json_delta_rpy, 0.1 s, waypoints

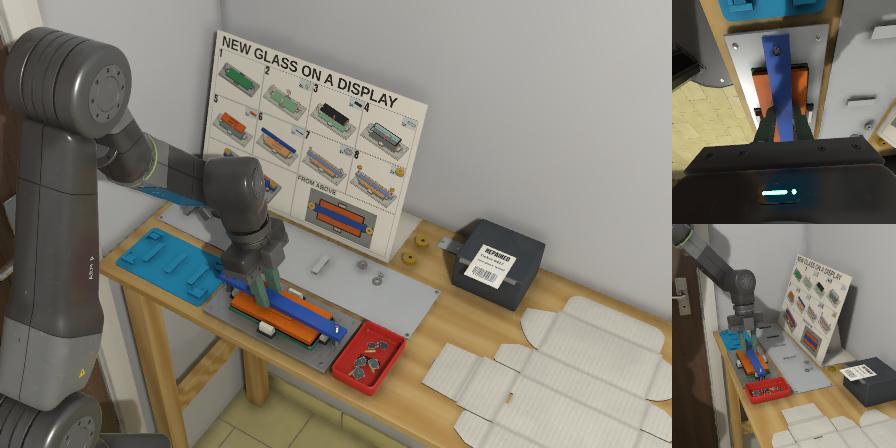R 386 -268 45, -10 -18 -98, 85 -53 1, 24. Camera -493 -339 1051, 72 -3 -69, -2 -100 2

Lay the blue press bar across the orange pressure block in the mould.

{"arm": {"position": {"x": -1.6, "y": -1.6, "z": -1.5}, "rotation": {"roll": 9.8, "pitch": -5.7, "yaw": -0.5}, "grip": 0.00}}
